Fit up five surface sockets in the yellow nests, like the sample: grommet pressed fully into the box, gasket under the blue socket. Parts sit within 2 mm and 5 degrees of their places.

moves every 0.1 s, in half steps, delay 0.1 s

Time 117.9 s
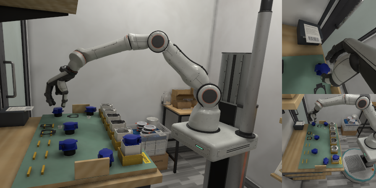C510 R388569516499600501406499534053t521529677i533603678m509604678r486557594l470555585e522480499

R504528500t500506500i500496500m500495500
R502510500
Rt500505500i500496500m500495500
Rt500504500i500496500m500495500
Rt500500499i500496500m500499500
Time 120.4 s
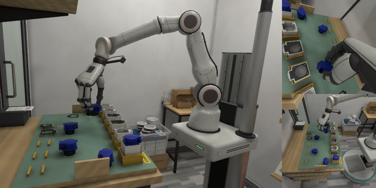C510 R453556476499599514460513409037t522538676i534597678m508597678r486560580l469559572e560455494

R602484447477438525500
R606486445479450525500
R600490445483462521500
R585502453488474514500
R559512468492484506500
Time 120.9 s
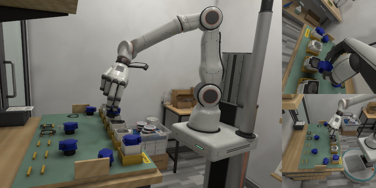C510 R476553462474597494500494400037t522538676i534597678m508597678r486560580l469559572e579451493

R528510485496494500500
R508504496
hold
hold
hold
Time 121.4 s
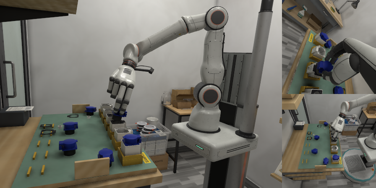C510 R481555459473596491505492400037t522538676i534597678m508597678r486560580l469559572e585451493

hold
hold
R500500502
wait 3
R500502502500498500500
R500506502500494500500
R500510502
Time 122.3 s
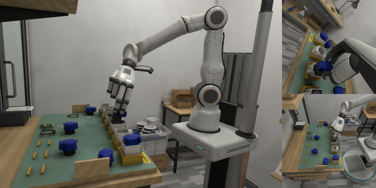C510 R481555459474596491506492400037t522538676i534597678m508597678r486560580l469559572e583451493

R500510502
R502508502
R504506502
R504506502500500496500
R498504500504500488500t500520495i498489497m501489496r499501499
